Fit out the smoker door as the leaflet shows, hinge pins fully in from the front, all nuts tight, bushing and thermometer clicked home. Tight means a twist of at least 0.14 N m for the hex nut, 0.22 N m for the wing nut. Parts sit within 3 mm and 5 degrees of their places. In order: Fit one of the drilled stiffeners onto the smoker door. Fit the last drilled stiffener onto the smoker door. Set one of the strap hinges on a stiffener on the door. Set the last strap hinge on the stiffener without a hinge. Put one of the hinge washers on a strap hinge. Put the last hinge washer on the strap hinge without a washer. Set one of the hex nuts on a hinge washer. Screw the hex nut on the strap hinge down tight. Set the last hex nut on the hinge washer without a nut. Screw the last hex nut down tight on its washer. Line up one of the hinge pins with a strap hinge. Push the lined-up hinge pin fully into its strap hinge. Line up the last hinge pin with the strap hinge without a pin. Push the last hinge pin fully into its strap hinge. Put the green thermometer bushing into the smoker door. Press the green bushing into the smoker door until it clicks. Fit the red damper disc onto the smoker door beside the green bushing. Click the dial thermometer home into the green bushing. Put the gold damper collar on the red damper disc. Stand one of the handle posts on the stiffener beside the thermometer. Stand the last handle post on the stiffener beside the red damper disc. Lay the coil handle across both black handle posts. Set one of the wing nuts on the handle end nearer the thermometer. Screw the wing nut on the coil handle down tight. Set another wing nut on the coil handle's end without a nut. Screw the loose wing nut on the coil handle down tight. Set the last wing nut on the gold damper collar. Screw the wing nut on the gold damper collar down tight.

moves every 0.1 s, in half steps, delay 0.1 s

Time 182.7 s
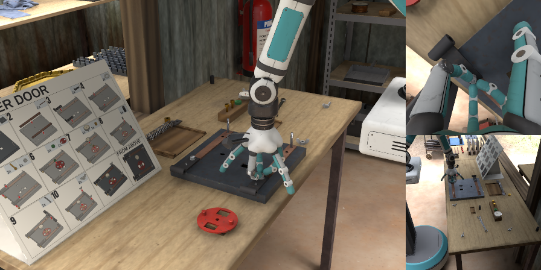C526 R532663523500600500548500588013t500485632i601467638m509512632r491512633l398467638e572506516

R504498500500396500500i508497494l492498494
R504498500500396500500t500499500i508497493l492497493
R502498500500396500500
R502498502500396500500i504499497l494498494
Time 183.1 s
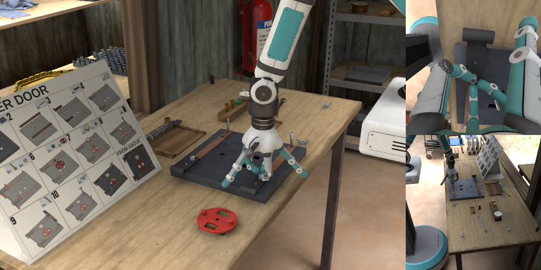C526 R532663522500600500472500596015t500485632i607465634m509512632r491512633l393465634e572506516

R502498502500396500500l493498493
R502498500500396500500
R502498500500396500500i504499496
R504500500500396500500l496499496
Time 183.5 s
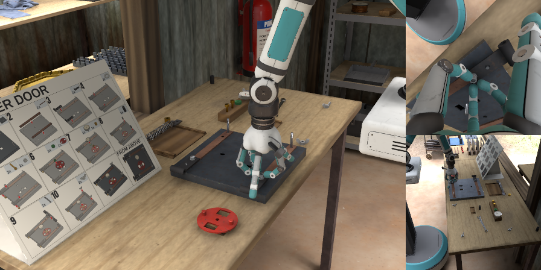C526 R532663522500600500412500548015t500484632i610464632m509512632r491512633l391465633e572506516

R504500500500396500500
R502498500500412500500
R502498500500452500500
hold
